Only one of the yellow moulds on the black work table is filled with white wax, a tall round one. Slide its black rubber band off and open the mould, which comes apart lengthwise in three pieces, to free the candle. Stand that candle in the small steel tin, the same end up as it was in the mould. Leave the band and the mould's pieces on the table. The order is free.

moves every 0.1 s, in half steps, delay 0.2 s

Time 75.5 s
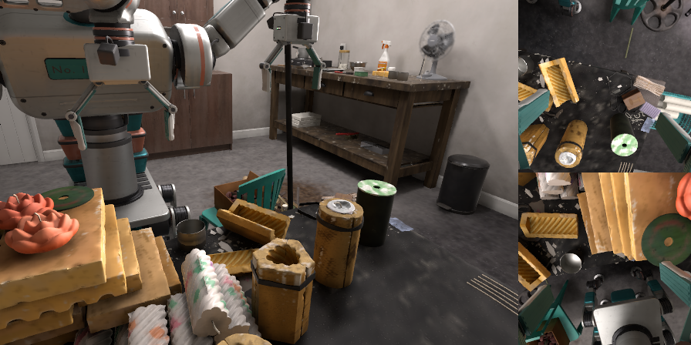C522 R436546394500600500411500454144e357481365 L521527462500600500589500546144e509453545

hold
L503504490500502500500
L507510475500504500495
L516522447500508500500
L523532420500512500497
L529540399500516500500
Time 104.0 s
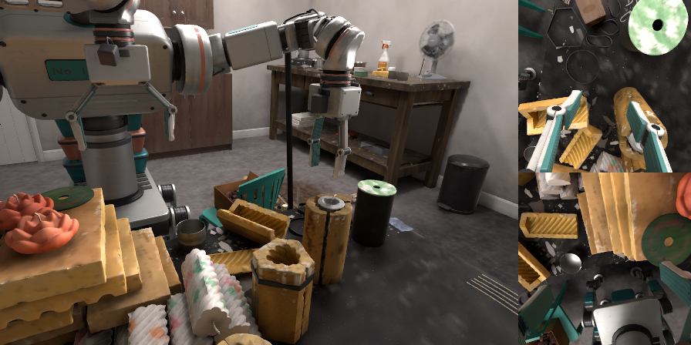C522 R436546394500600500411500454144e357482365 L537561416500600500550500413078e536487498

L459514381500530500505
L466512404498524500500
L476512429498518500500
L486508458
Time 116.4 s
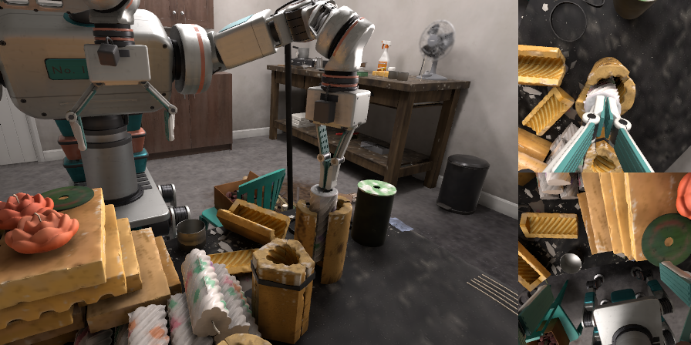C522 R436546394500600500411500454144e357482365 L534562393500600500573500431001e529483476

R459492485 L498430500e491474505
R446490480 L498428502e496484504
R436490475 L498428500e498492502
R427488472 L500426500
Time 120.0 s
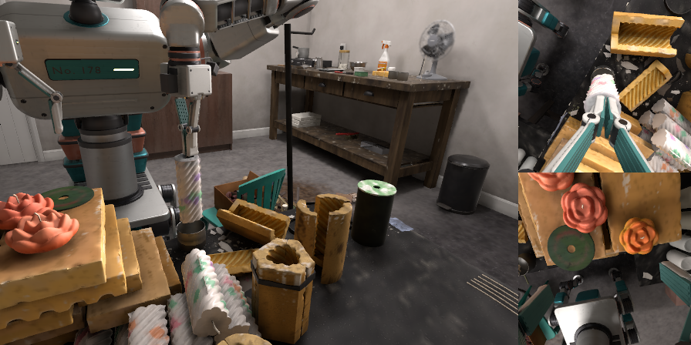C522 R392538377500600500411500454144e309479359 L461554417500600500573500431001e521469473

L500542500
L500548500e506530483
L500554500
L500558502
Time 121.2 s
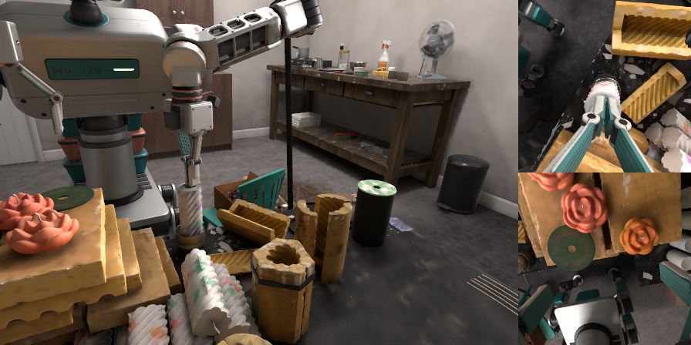C522 R392538377500600500411500454144e309479359 L461573417500600500573500431001e523481467

hold
hold
hold
hold
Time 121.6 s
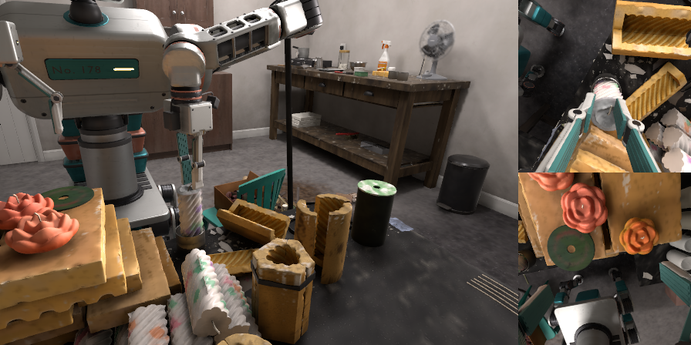C522 R392538377500600500411500454144e309479359 L460573417500600500573500431030e523482466

hold
L500484500500500500506
L502462502500500500516
L504434502e497460526
L507414509500500500535e500454538
L516402520e504452553
L529398533500500500540e510454574
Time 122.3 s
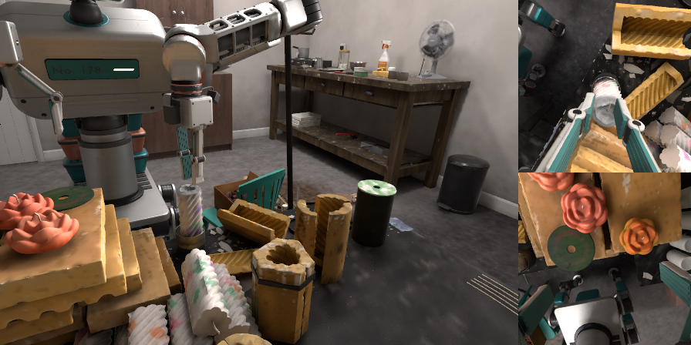C522 R392538377500600500411500454144e309479359 L461565417500600500573500431035e523477470

L536400542500500500525e511456582
L539406547500500500514e513466584
L534422540
L525442531
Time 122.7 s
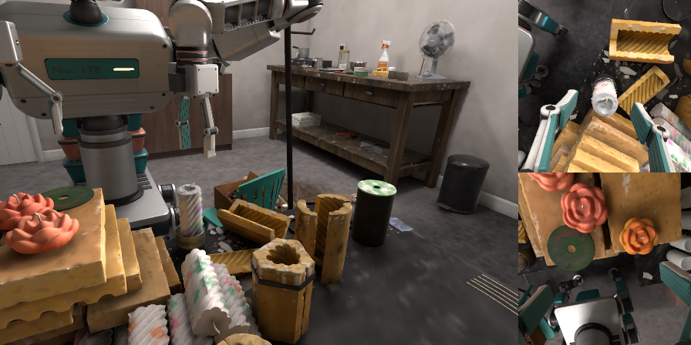C522 R392538377500600500411500454144e309479359 L465550422500600499573500431087e525470482

L514466518
L507484509
hold
hold
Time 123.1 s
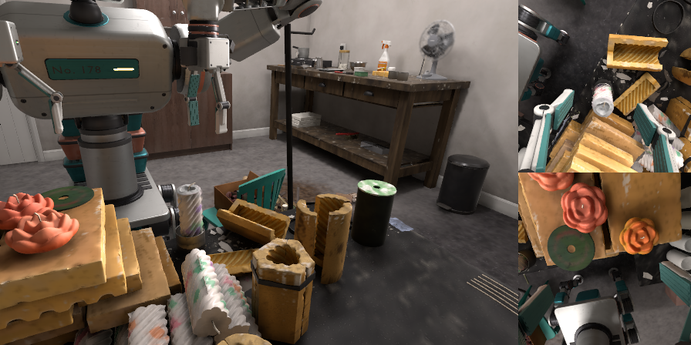C522 R392538377500600500411500454144e309479359 L469541427500600499573500431089e526467490

hold
hold
hold
hold
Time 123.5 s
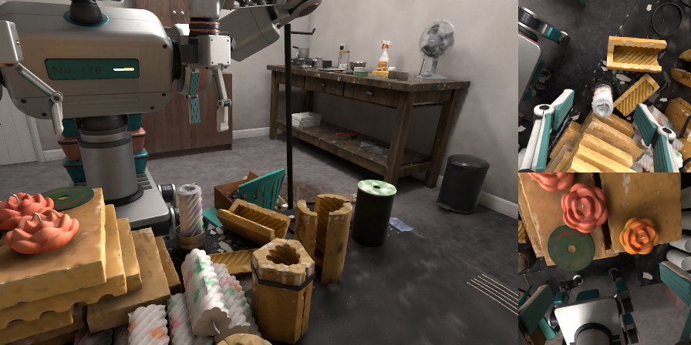C522 R392538377500600500411500454144e309479359 L469541427500600500573500431089e526467490

hold
hold
hold
hold
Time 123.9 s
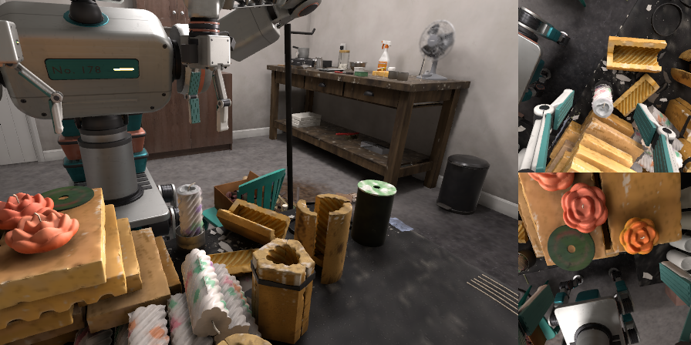C522 R392538377500600500411500454144e309479359 L469541427500600500573500431089e526467490

hold
hold
hold
hold
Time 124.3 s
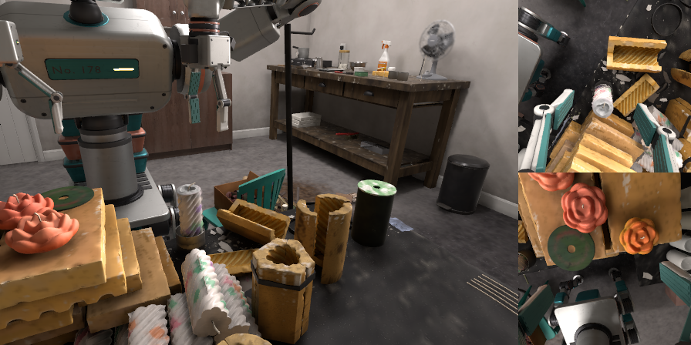C522 R392538377500600500411500454144e309479359 L469541427500600500573500431089e526467490

done
